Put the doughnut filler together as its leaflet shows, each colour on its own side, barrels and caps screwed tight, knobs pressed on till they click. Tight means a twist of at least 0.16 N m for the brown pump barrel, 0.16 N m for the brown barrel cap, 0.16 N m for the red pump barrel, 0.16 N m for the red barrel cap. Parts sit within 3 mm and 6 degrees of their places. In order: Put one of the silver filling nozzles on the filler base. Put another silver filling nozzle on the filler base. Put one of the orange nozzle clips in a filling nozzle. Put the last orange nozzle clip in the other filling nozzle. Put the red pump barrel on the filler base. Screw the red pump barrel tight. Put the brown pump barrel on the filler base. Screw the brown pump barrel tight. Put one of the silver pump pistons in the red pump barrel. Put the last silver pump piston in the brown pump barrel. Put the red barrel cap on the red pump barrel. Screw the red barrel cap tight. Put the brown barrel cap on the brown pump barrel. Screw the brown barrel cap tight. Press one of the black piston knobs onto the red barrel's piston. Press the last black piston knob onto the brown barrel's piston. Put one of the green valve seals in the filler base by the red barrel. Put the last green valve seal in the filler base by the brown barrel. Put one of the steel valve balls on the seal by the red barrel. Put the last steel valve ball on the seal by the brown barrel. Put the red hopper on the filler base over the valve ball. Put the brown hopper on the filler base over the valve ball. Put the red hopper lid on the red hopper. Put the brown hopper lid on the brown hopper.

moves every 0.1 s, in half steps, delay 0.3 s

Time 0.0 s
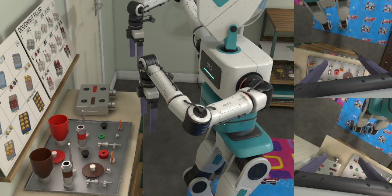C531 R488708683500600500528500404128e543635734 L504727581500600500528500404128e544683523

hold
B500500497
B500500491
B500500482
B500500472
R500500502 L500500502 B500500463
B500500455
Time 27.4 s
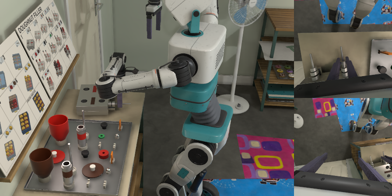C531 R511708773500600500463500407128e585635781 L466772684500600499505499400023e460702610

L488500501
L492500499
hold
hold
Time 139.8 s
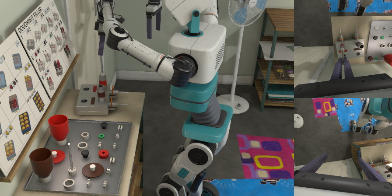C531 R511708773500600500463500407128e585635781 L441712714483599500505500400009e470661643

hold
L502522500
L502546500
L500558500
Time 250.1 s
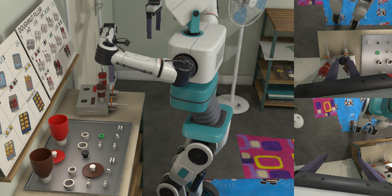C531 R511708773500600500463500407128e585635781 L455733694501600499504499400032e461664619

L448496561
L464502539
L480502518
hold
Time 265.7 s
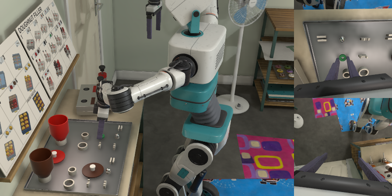C531 R511708773500600500463500407128e585636781 L446777624483599499504500400029e478685557

L495438516500502500500
L491416527500504500500
L489402537500504500500
L486394543498504500500
L486392543498504500500e481452530
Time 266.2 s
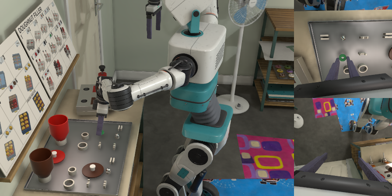C531 R511708773500600500463500407128e585635781 L445770625483598500504500400029e478682557

L486392543500506500500
L486394543500506500500
L487400551500504498500
L486408565500506500500
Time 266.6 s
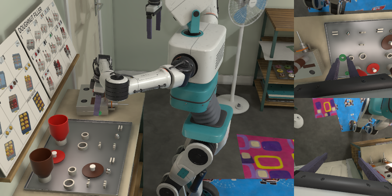C531 R511708773500600500463500407128e585635781 L442747634482598500500500400029e474673562

L484428583500506500500
L485450597500506500500e473458594
L486472609
L485488615502504502500
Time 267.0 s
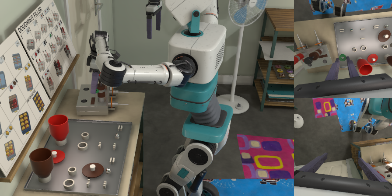C531 R511708773500600500463500407128e585635781 L439724646483599501496500400029e469664573

L487500615502506502500
L487502615502506502500
L487502617502506502500e502500613
L485504617502506502500e511502616
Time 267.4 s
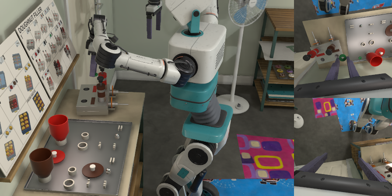C531 R511708773500600500463500407128e585635781 L436717670484599501492499400029e464657596

L482518613502506502500e518516614
L476538602502506502500e520532606
L467568575502506502500e517544580
L460592546502506502500
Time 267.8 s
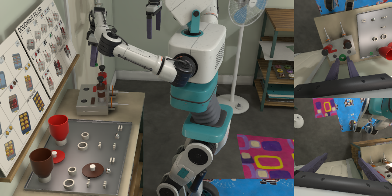C531 R511708773500600500463500407128e585635781 L433717696484599501488499401029e464657623

L456608520502506502500
L457612504502504502500
L460610496502504502500
L462602495502504502500
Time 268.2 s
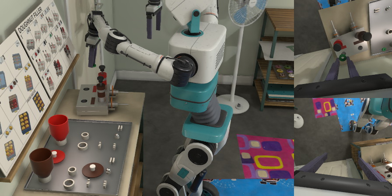C531 R511708773500600500463500407128e585635781 L426733714484599502483500402029e468671644

L470578497500504502500
L480550498
L490524499
hold
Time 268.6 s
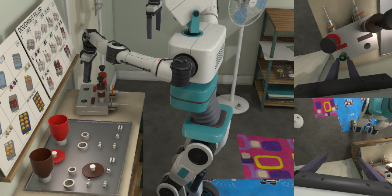C531 R511708773500600500463500407128e585635781 L419754714484599504480500402029e467682647

hold
hold
L500500498
L500504498
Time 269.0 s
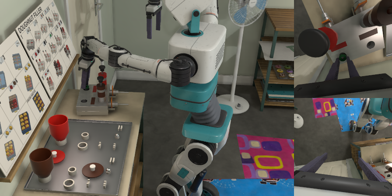C531 R511708773500600500463500407128e585635781 L416761714483599503479500402029e469686649

L500508500
L500512500
L500512500
L500512500
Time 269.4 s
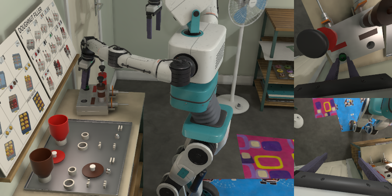C531 R511708773500600500463500407128e585635781 L416761713483599503479500402029e469686649

hold
hold
L500502500500500500514
L500500500500500500509
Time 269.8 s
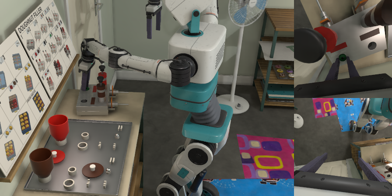C531 R511708773500600500463500407128e585635781 L416764714483599504479500402029e469688649

hold
hold
hold
hold
hold
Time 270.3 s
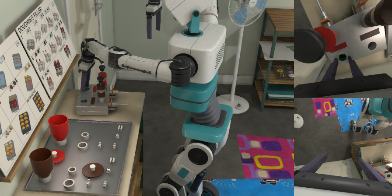C531 R511708773500600500463500407128e585635781 L416764714483599504479500402038e469688649

L498498500
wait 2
L502496500500500500504
Re500500500 L508472501500496502500e495474493
L513448493498490504500
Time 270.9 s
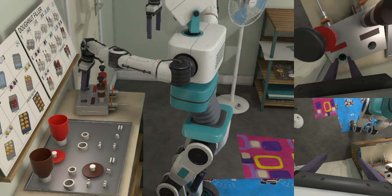C531 R511708773500600500463500407128e585635781 L416763714483599504479500402038e469688649

L514452459493480507500
L513470425491472509500
L507484398493468511500
L503494384493466513500e474460407
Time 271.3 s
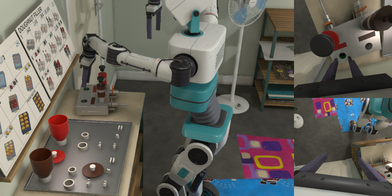C531 R511708773500600500463500407128e585635781 L418756712481598501484498401042e468682647

L501498376491464513500
L503500376491464513500
L499502375491466513500
L496504373491464515500e496486429
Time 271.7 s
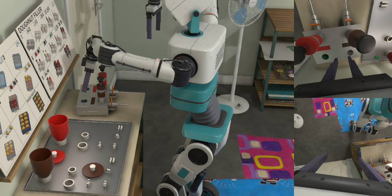C531 R511708773500600500463500407128e585636781 L420753685471595488513492401042e460672623

L483514380490462517500e499494442
L466528386492464519500e500504456
L449542399492464519500
L436550414494466522500
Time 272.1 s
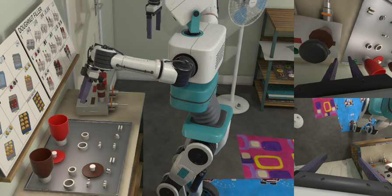C531 R511708773500600500463500407128e585635781 L419753661465590476537490408042e459669610

L431558425494470522500
L430558435496472522500
L442546450496478520500e495552508
L461530466497486514500
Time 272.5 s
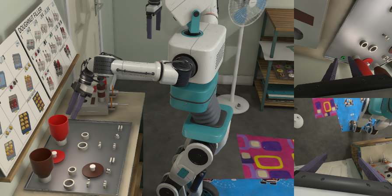C531 R511708773500600500463500407128e585635781 L407763640460583461562493422042e459673603

L480516482499492508500
hold
hold
L500500500
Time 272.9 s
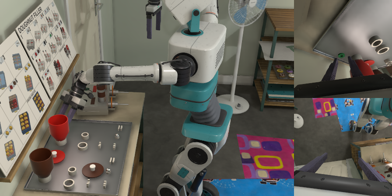C531 R511708773500600500463500407128e585635781 L396772630457577452574499433042e458683605

hold
L496510500
L490520499500500500460
L490518501500500500460
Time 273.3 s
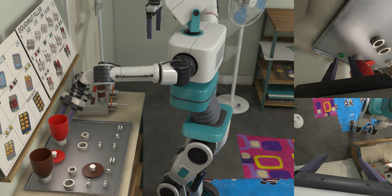C531 R511708773500600500463500407128e585635781 L396773629457577452574500433042e458684605

L496508502500502500460
hold
hold
L500500500500500500490
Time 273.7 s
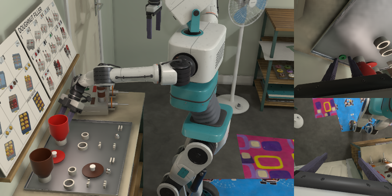C531 R511708773500600500463500407128e585635781 L394776629456576452574500432042e458687606

L500500500500500500490
L500500500500498500490
hold
L500500500
hold
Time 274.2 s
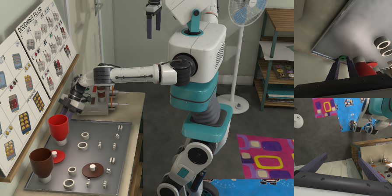C531 R511708773500600500463500407128e585635781 L394776629456576453574500432027e458687606

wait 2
L511486507503512494500
L525476516503526486500
L540480524506540480500
L549490531506550474500
L551490537506554474500e511470451
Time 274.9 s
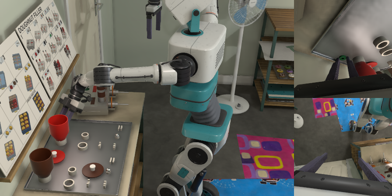C531 R511708773500600500463500407128e585635781 L395775630456577455571499430027e458685604

L548488541506556476500
L540484546508558479500
L531480551510560483500
L525476557509560487500
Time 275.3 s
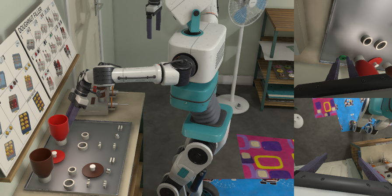C531 R511708773500600500463500407128e585635781 L405771637457586474541493409027e460678592

L519472560511560491500e510486475
L516468562512560497500e510486477
L517470560512562501500
L517470560512562503500
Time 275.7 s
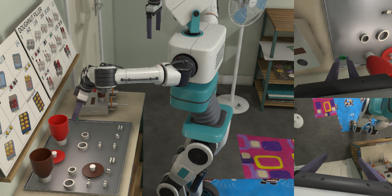C531 R511708773500600500463500407128e585635781 L413767648462593499495497400027e462676584

L517472560514560505500
L514478562515558511500
L510488561517558516500
L506500561518558518500e501520494
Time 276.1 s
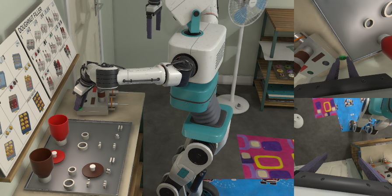C531 R511708773500600500463500407128e585635781 L416759662468592524450505413027e464674579

L505510559518556520500
L503516551514546519500
L500514538512534517500
L500508522507520509500
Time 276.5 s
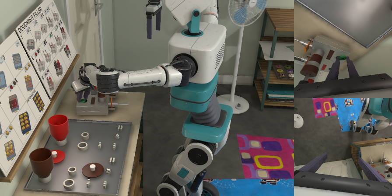C531 R511708773500600500463500407128e585635781 L419757677476583551414506450027e464680578

hold
hold
hold
L500502498
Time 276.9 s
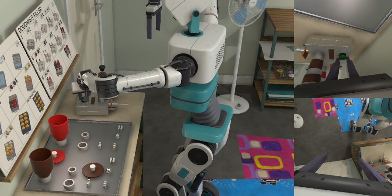C531 R511708773500600500463500407128e585635781 L419759684481577561405500470027e464684579

L500508496
L502512496
L502510498
L500510500
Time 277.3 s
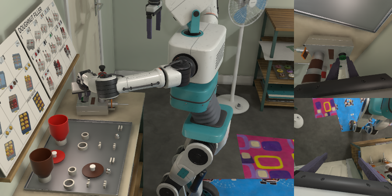C531 R511708773500600500463500407128e585635781 L419760684481577561405500470027e464684579

L500510500
hold
hold
L500502500500500500514
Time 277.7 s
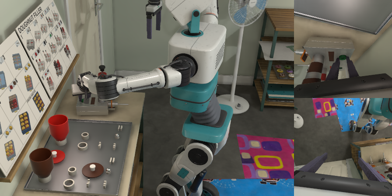C531 R511708773500600500463500407128e585635781 L420762684481577561405500470027e464685579

L500502500500500500511
hold
hold
hold
L498500500
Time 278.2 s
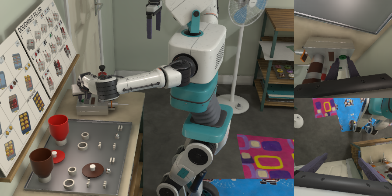C531 R511708773500600500463500407128e585635781 L420762684481576562405501470040e464686579

L500500500
hold
hold
hold
hold
